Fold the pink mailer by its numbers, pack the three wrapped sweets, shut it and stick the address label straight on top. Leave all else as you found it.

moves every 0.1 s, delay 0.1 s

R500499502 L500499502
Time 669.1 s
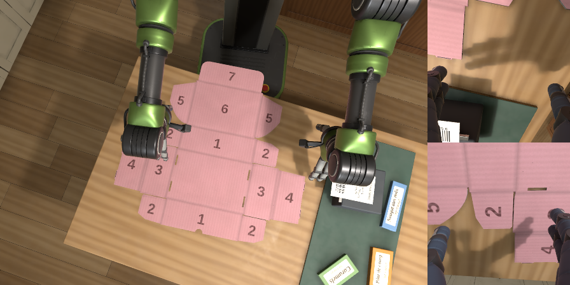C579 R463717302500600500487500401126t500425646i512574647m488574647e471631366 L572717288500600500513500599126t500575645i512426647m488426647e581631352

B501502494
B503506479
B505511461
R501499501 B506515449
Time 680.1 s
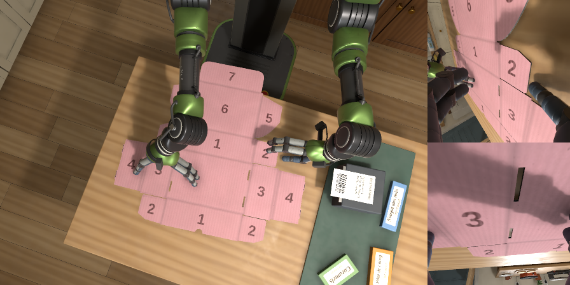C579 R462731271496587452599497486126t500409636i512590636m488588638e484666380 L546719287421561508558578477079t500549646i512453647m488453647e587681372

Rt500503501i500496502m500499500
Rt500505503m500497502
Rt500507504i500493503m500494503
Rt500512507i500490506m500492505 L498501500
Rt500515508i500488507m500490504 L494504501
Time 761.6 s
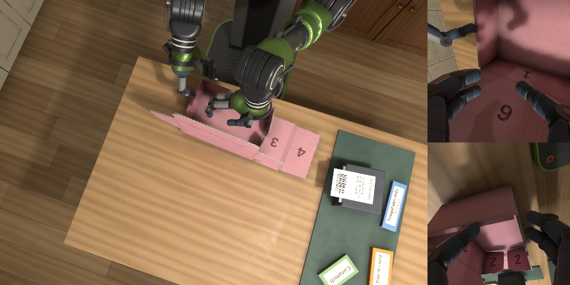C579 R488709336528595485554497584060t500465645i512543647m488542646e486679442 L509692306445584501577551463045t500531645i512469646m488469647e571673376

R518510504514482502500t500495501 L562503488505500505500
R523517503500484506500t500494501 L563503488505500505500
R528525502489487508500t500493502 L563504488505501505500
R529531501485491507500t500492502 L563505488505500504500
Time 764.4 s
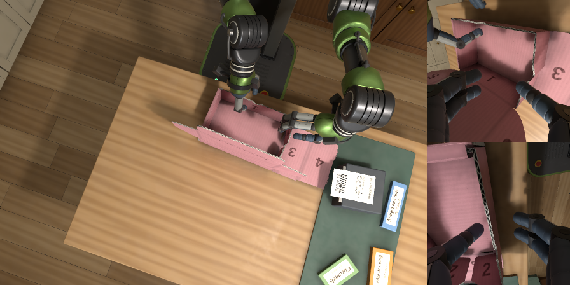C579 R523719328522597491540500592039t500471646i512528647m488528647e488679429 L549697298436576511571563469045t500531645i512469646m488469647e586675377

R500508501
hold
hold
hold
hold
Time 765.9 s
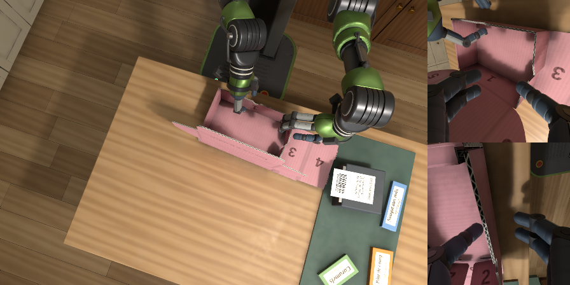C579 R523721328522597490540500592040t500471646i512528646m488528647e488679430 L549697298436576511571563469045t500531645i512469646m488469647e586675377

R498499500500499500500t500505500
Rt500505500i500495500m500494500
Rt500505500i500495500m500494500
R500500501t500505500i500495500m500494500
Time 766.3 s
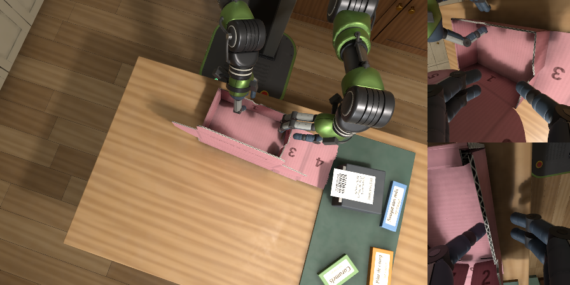C579 R522721328522597491539500592027t500477645i512522646m488521647e488679430 L549697298436576511571563469045t500531645i512469646m488469647e586675377

Rt500505500i500495500m500494500
Rt500505500i500495500m500494500
Rt500505500i500495500m500494500
Rt500505500i500495500m500494500
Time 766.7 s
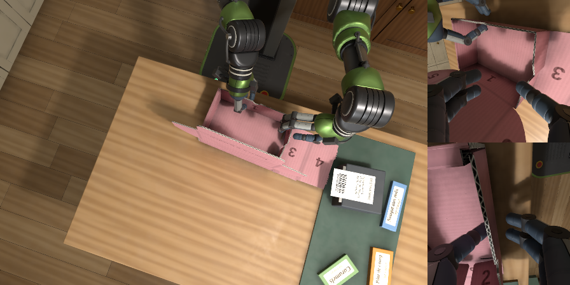C579 R522721328522597491539500592017t500482645i512517647m488515647e488679430 L549697298436576511571563469045t500531645i512469646m488469647e586675377

Rt500505500i500495500m500494500 L507501502
Rt500505500i500495500m500494500 L521505503502500501500
Rt500505500i500495500m500494500 L534512502502500502500
Rt500505500i500495500 L540519499502501503500
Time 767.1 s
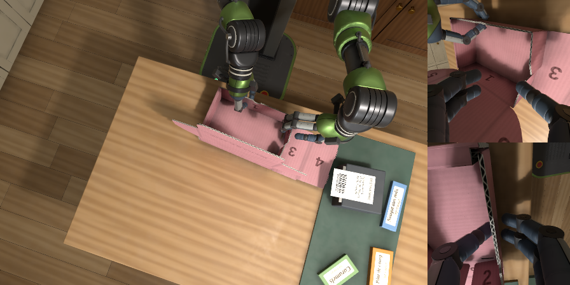C579 R522721328522597491539500592004t500488646i512511647m488508647e488679430 L553698299436576512571564470045t500531645i512469646m488469647e588676378

R495499504t500501500i500495500m500498499 L540526496
R485499507500499500500t500502499i500499500m500497499 L537532493
R476500511500498500500t500511495i500494497m500490496 L528528494500500500500
R471500513500497500500t500520489i500487493m500483492 L515517497
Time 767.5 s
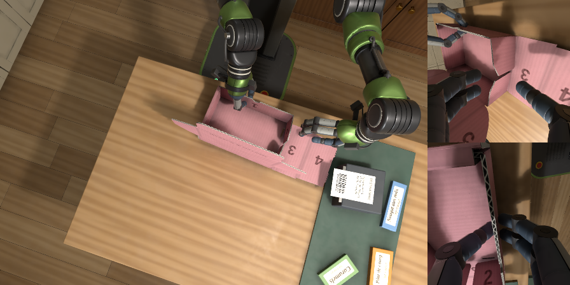C579 R521721329522597491539500592001t500489646i512507647m488507647e487679431 L566706297434574513568567470045t500531645i512469646m488469647e590676378

R471499514500496500500t500525485i500483490m500478488
R471499513t500524486i500484491
R471499513500497500500t500523487 L499499502
R471500513500497500500i500484492
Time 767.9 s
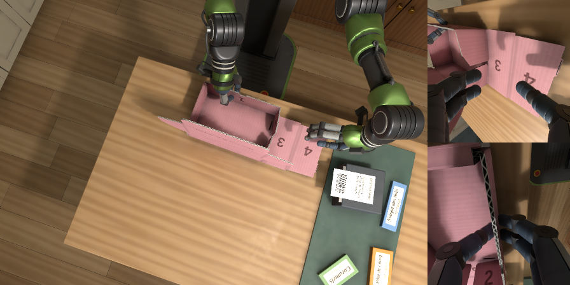C579 R510721333523597492535500594000t500492645i512506645m488506647e485679438 L570711296434574513569567470045t500531645i512469646m488469647e591676378

R477499510500497500500
R487499506
R495499503
hold
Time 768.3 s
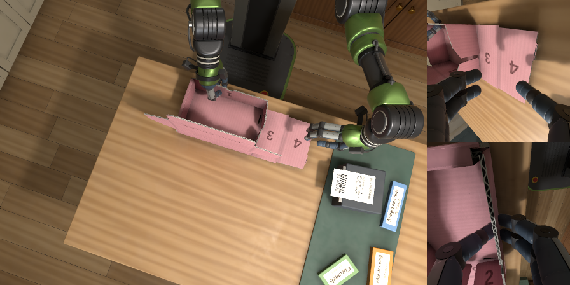C579 R502721336523597493531499595000t500492645i512506645m488506647e485679442 L570711296434574513569566470045t500531645i512469646m488469647e591676379

hold
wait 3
L498499502
L498498503
hold
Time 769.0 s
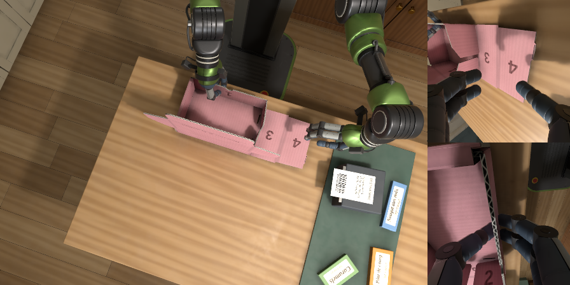C579 R502721336523597493531499595000t500492645i512506645m488506647e485679442 L569711296434574513569566470045t500531645i512469646m488469647e591676379

hold
hold
R498495497502500498500 L502508502
R496491494504500496500 L504516503500500501500
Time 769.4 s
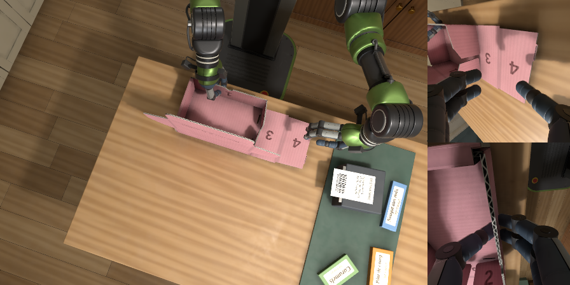C579 R502721336524597494531499595000t500492645i512506645m488506647e485679442 L569711297434574513569566470045t500531645i512469646m488469647e591676379

R494487492505500495500 L505523504
R494486493506500494500 L504523504500500502500
R494485495507500494500 L501523503501500503500
R495486496507500494500 L498521502502500505500
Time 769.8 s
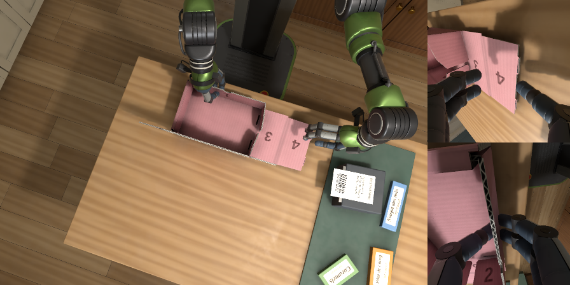C579 R500717334530596500531491595000t500492645i512506645m488506647e485679436 L571718298433573514567568470045t500531645i512469646m488469647e592677381

R496489498m500478488 L487515500503501509500
R498494500502500497500 L477508497504501512500
L470502494504501514500
L470499493504501513500
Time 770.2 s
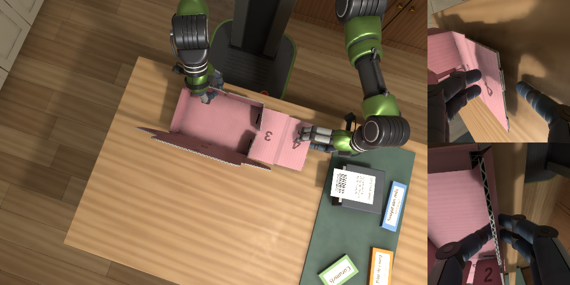C579 R499714333534594505530484594000t500492645i512506645m488506647e485679431 L564724297424562518557578473045t500531645i512469646m488469647e592676378

L479498495502501509500
R500501501499500501500
R502507503496500504500 L497499500
R505514506493500506500 L500499501500500500500
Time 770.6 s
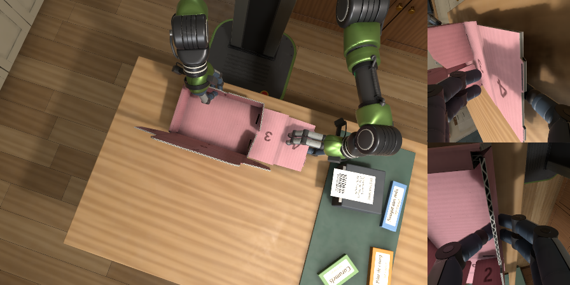C579 R499714333533594504531486594000t500492645i512506645m488506647e485679432 L558723295419555520550583475045t500531645i512469646m488469647e591675375

R506518508490500508500
R506518507490500508500
R504513505493500506500
R502506503496500503500
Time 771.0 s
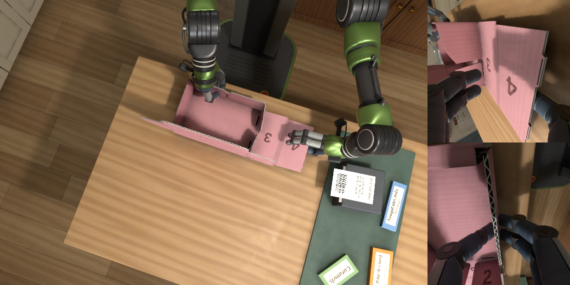C579 R501721335524597494531499595000t500492645i512506645m488506647e485679440 L558723295419555520550583475045t500531645i512469646m488469647e592675375

hold
hold
hold
Rt500517491i500488494m500483491
Rt500506497i500496498m500494497
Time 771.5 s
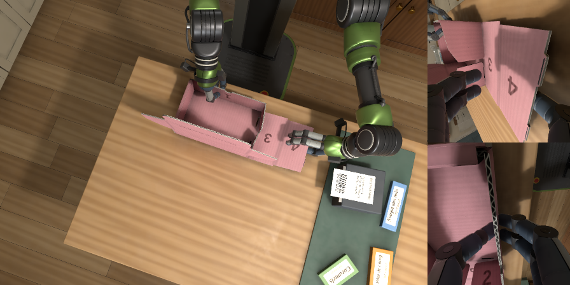C579 R501721335523597492531500595000t500491645i512506646m488506647e485679441 L558723295419555520550583475045t500532645i512469646m488469647e592675375

R501499501499500500500t500499500i500501500m500501500
Rt500498500i500502500m500502500
R502499502498500501500t500497500i500503500m500503500
Rt500496500i500504500m500504500
Rt500487500i500512500m500514499
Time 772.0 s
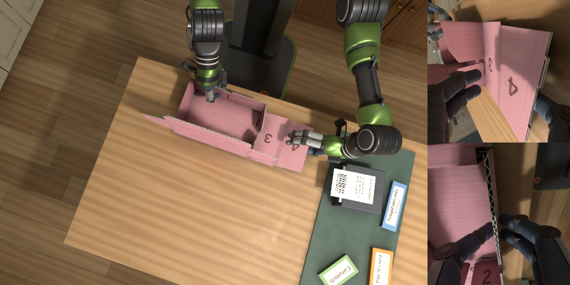C579 R502721335522597491531502595004t500488645i512509646m488509647e485679442 L558723295419555520550583475045t500532645i512469646m488469647e592675375

R501499502499500500500t500480501i500520501m500520500
R501499502498501500500t500475500i500526501m500522500
Rt500480500i500523501m500523500
R500500501501501500500i500515500
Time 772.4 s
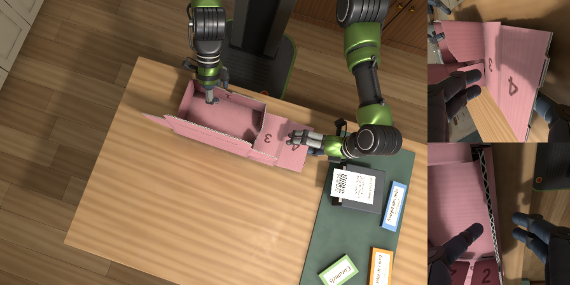C579 R502721335522597489532503595044t500467646i512530647m488528647e485679443 L558723295419555520550583475045t500532645i512469646m488469647e592675375

R498501500504502499500
R496502499507503498500
R494503499508505497500
R494503499509505496500
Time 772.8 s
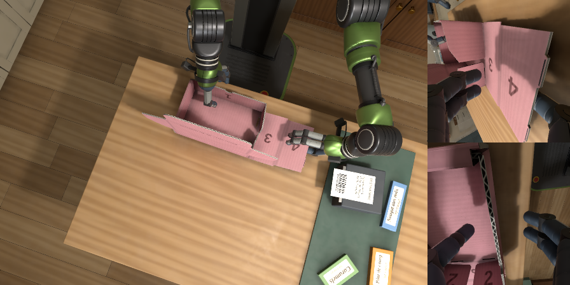C579 R501722335523597494534498594064t500459645i512540647m488540647e485679441 L558723295419555520550583475045t500532645i512469646m488469647e592675375

R493504499509505496500
R494504499509504496500
R494505500508504496500
R495505500506503497500
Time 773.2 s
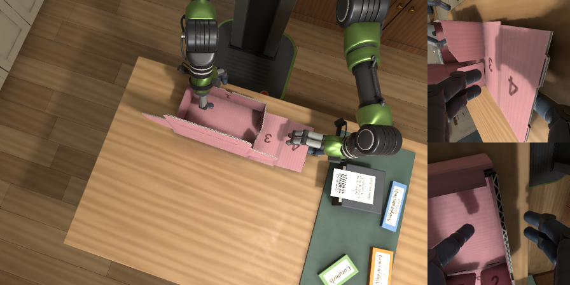C579 R499723335528596503540485591064t500459645i512540647m488541647e486679435 L558723295419555520550583475045t500532645i512469646m488469647e592675375

R496507500505503498500
R498511500
R499514500
R500511501
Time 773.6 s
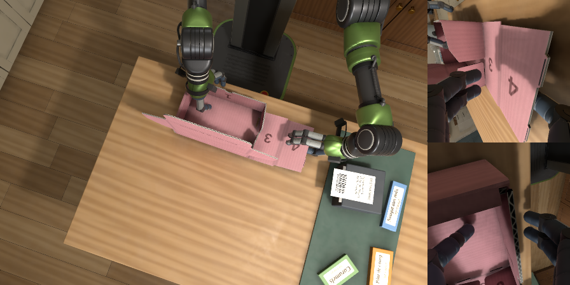C579 R498726334531595508542479588064t500459645i512540647m488541647e486679432 L558723295419555520550583475045t500532645i512469646m488469647e592675375

hold
Rt500496501
Rt500495501
hold
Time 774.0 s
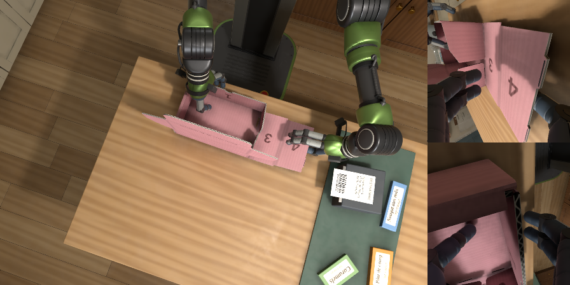C579 R498727334530595505542482589062t500462645i512540647m488541647e486679432 L559723295419555520550583475045t500532645i512469646m488469647e591675375

Rt500494502 L499498500t500503500i500498500m500498500
R501508503t500493502 L500488497501501502500
R502509503502501499500 L499476495501502503500i500498500m500498500
R502510503503502499500t500492502 L491463498501502503500
Rt500491501 L479457505
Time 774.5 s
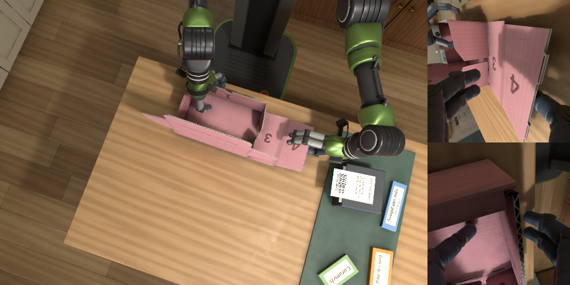C579 R498727334530595504543483588061t500462645i512540647m488541647e486679432 L558718294418553522548584475050t500535645i512468646m488468647e592674372

Rt500490501 L467454511
Rt500489501 L459455515
R501510503503499498500 L454460517t500498500
Rt500488501 L451467517
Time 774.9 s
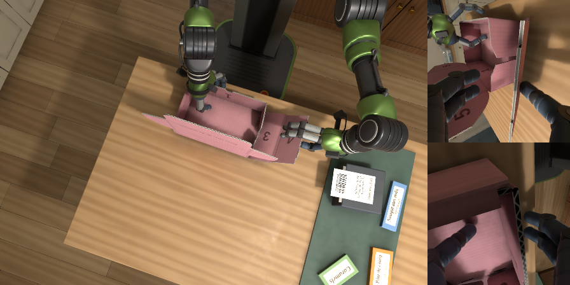C579 R498727334529596504545483588062t500461645i512540647m488541647e486679432 L549704297418553522548584475051t500536645i512468646m488468647e589675374

L451477517
Rt500487501 L453486516t500498501
L455498515t500498501
Rt500486501 L459508514
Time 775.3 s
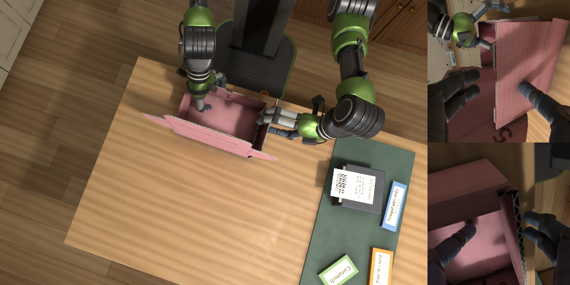C579 R498727334530595504544483588062t500461645i512540647m488541647e486679433 L529694304418553522548584474050t500535646i512468646m488468647e584675376

L468519510500500500500t500498500
Rt500485501 L481523505499500498500
L507510494497499493500
Rt500485501 L531492484496499489500
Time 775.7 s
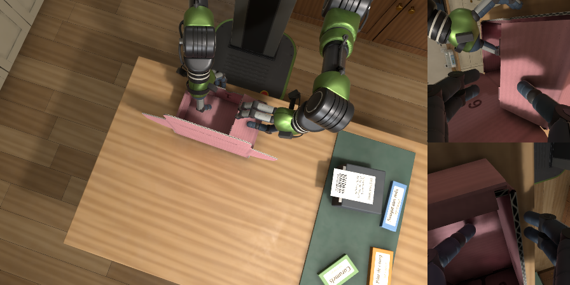C579 R498727334530595504544483588063t500461645i512540647m488541647e486679433 L520699307419554522548584474048t500533646i512468646m488468647e582676378

Rt500484501 L550485477496498488500t500502500
L558488477497499490500t500503500
Rt500484501 L561494478498499492500
L561498478498500493500t500502500
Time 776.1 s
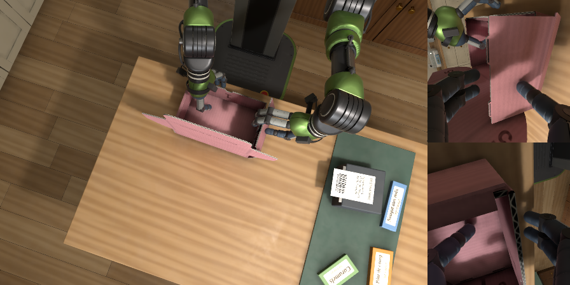C579 R498727334530595504544483588063t500460645i512540647m488541647e486679433 L537696300427566518560575471048t500533646i512468646m488468647e585674374

Rt500483501 L560507479498500494500t500501500
L556518479498500494500
L545533483498499493500
Rt500483500 L531545488498499493500
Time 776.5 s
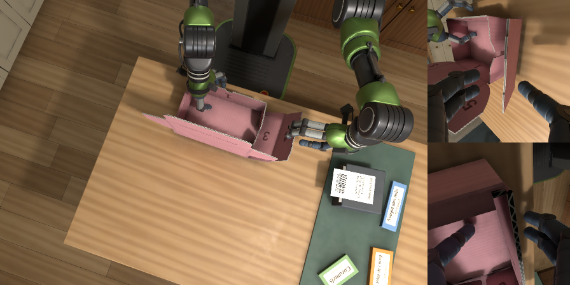C579 R498727334530595504544483588063t500460646i512540647m488541647e486679433 L556698293431571516565570470049t500534646i512468646m488468647e588674371

Rt500482500 L507547498497499493500
L484539505497499493500
L464517512
L453496515499499497500
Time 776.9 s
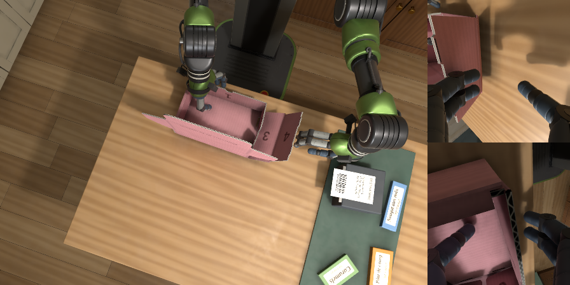C579 R498727334529595504544483588064t500460646i512540647m488541647e486679433 L560715292438577513571563468050t500534646i512468646m488468647e588675375

Rt500481500 L447483518499500497500
L446481519499500495500
Rt500481499 L449487517498499494500
L455495515497499492500i500499500
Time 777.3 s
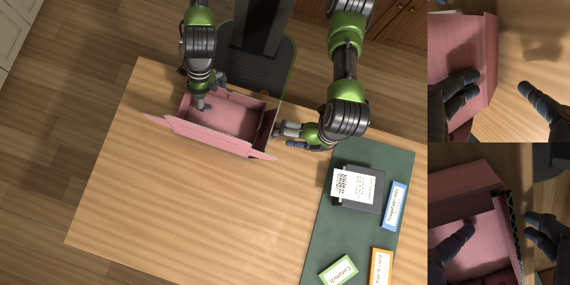C579 R498727334530595504544483588064t500459646i512540647m488541647e486679433 L542710299442580511574559468049t500534646i512468646m488468647e583676378

Rt500481499 L465511511496499488500
L474523508495498484500
L485522504496499487500i500495502
Li500494502
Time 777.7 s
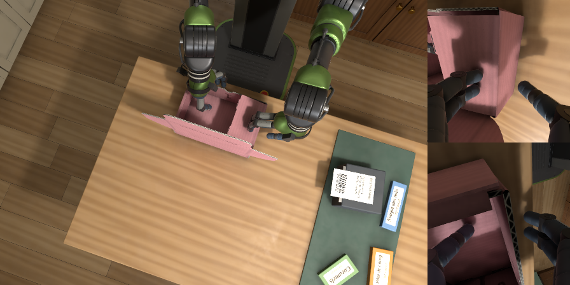C579 R498727334530595504544483588065t500459645i512540647m488541647e486679433 L531712302452588507582547467048t500534646i512470645m488468647e579676380

L498505499499500497500
R500510500
L500502499
Rt500481500 L499503499500499499500t500495500m500504500
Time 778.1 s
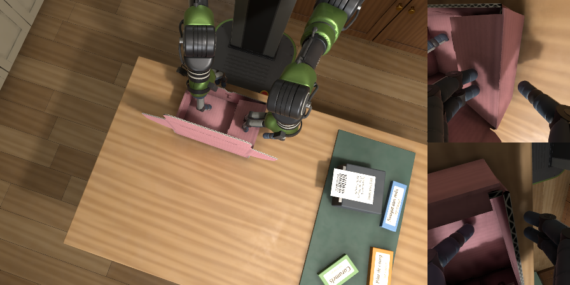C579 R498727334530595504544483588065t500458645i512540647m488541647e486679433 L529715303458591504585541466051t500534646i512464647m488468647e578676380

L495505501498499493500t500488500m500512500
L491508503495498487500t500494499i500505499m500505499
L491512503494498483500
L494516502494498482500
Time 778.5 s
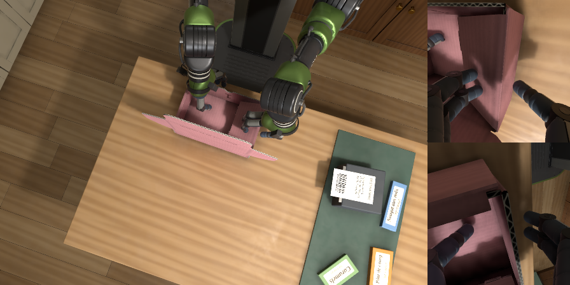C579 R498727334530595504544482588065t500458646i512540647m488541647e486679433 L528716304464593502588534466040t500526646i512465647m488473647e576675380

Rt500482499 L497518501495498485500
L499518500496499487500
L500518499497499490500t500497500i500505500m500505500
Rt500486500 L500517498498499492500
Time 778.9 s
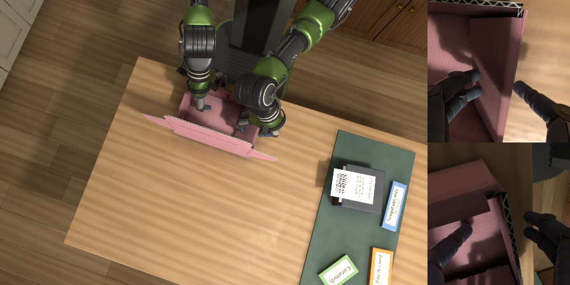C579 R498726334530595504544483588070t500453645i512540647m488541647e486679433 L527722304484599494593513466041t500527645i512468646m488471646e572675380

Rt500490500 L501512499
Rt500495501 Lt500496499i500504500m500505500
Rt500500501 Lt500495499i500504500m500505500
Rt500502501 Lt500494498i500504499m500506499
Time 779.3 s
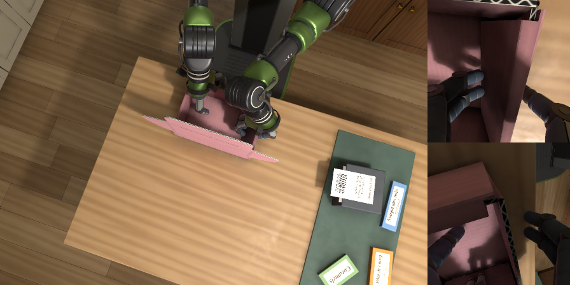C579 R498726333529596503544484588077t500446645i512540647m488541647e486679433 L527726304489599493594508467034t500525645i512473646m488475646e571674380

Rt500505501 Lt500493498i500505499m500506499
Rt500507502 Lt500492498i500505499m500506499
Rt500509502 L500500500500500501500t500492498m500506498
Rt500510502 L502499499501501503500t500491498i500504499m500507498
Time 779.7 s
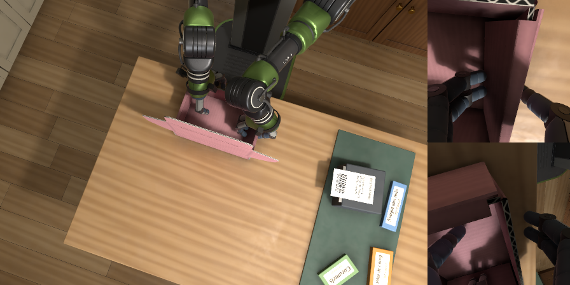C579 R498727333529596503544484588076t500448645i512540647m488541647e486679433 L527726304490599493594507467028t500523644i512476646m488478646e571674380

Rt500511501 L503498499502501506500t500490497i500505499m500507498
Rt500513501 L504497499502501507500t500490497i500505499m500507498
Rt500514501 L505497498502501507500t500490497i500506499m500508498
Rt500516500 L505496498502501507500t500490497i500507498m500510497
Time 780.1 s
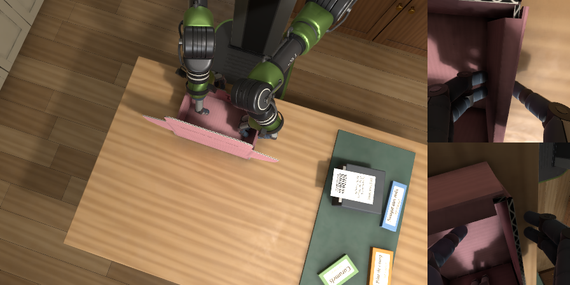C579 R497727332529596502544484588073t500450646i512540647m488541647e486679433 L528726303483598495593514466023t500519643i512478646m488479645e574675381

Rt500517500 L505496499502500506500t500490497i500509498m500511497
Rt500517500 L504497499501500504500t500489497i500509498m500512497
Rt500513500 Lt500489496i500510497m500513496
Lt500487496i500510497m500514496
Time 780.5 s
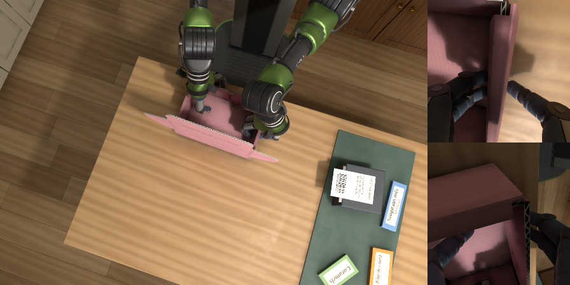C579 R498727333530595503544484588063t500461645i512540647m488541647e486679433 L530725303477597497592521466021t500518644i512480646m488480646e575675381

Rt500505500 Lt500486495i500511497m500516495
Rt500503501 Lt500485494i500512496
Rt500502501 Lt500484494i500513496m500517494
Rt500501501
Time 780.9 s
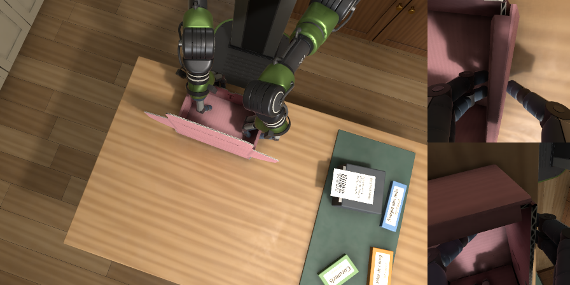C579 R498727333530595504544483588059t500464645i512540647m488541647e486679432 L530725303477597498592521466020t500517644i512480646m488481646e575676381

Rt500500501 Lt500482493i500514495m500519493
Rt500499501
Rt500498501 Lt500481491i500516494m500520492
Rt500497501
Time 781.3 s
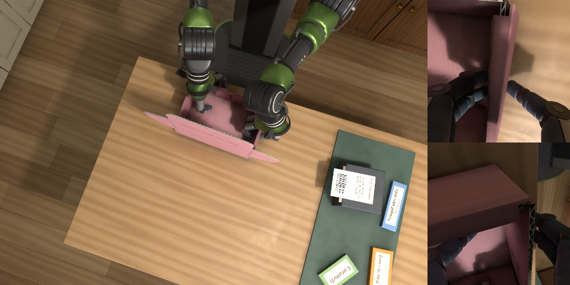C579 R498727333530595504544483588060t500463645i512540647m488541647e486679432 L530725303477597497592521466019t500517644i512480646m488481646e575675381

Rt500496501 Lt500480491i500517494m500521492
Rt500496501
Rt500495501
Rt500494501
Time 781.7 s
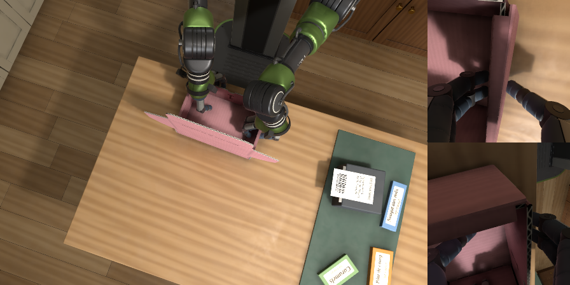C579 R498727333530595504544483588061t500462645i512540647m488541647e486679432 L530725303477597497592521466018t500516644i512482646m488482646e575675381

Rt500494501 Lt500479490m500520492
Rt500493501
Rt500493501
Rt500492501 Lt500478490
